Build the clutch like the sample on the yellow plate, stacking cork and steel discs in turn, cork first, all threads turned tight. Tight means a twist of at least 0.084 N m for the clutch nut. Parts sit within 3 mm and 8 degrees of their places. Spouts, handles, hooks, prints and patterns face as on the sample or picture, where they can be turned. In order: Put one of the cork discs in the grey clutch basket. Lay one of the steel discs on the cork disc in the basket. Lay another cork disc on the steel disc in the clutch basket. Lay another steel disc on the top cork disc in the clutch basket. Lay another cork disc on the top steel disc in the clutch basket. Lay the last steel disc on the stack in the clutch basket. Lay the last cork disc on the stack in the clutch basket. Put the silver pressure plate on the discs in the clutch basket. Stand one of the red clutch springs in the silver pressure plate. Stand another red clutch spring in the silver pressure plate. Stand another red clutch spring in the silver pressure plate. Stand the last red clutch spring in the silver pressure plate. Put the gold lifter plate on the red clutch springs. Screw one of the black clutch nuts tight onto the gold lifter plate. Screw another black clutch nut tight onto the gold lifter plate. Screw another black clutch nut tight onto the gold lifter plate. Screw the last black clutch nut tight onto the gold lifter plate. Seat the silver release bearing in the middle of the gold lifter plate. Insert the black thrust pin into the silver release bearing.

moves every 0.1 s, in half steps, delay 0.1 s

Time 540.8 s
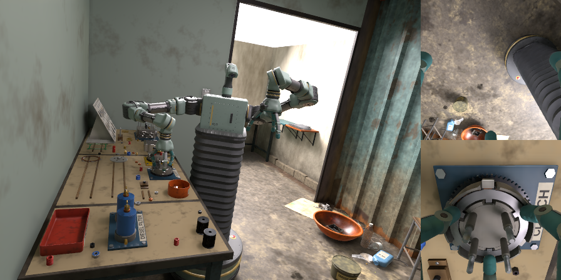C513 R449620577501600500598499481080t500451646i542522646m458522646e392558618 L568548535500600500401500510142t500582647i571459647m429459647e622504578

hold
hold
hold
hold
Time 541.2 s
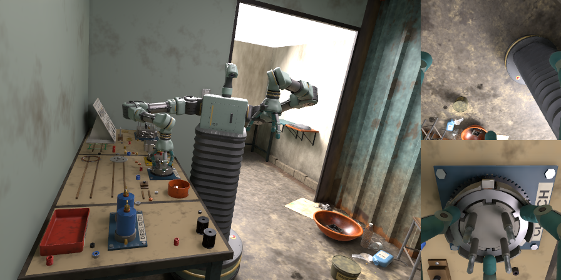C513 R449620577501600500598499481080t500451646i542522647m458522646e392558618 L568548535500600500401500510142t500582647i571459647m429459647e622504578

Ri479490496m521490496
Rt500507499i486494498m514494498
R502498501t500500501i497500500m503500500
Rt500496500i503504500m497504500
Rt500495500i504505500m496504500
Rt500495500i505505500m495505500
Rt500496500i504505500
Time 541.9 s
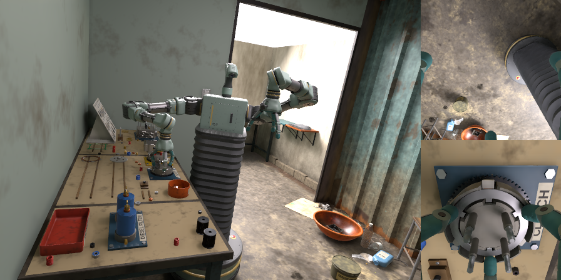C513 R449620577501600500598499481088t500447646i545525647m454526646e392558618 L568548535500600500401500510142t500582647i571459647m429459647e622504578

Rm499501500
R501496503i501503500
R501486503
R501470503m501500500
R502444501t500504500i495498500m505498500
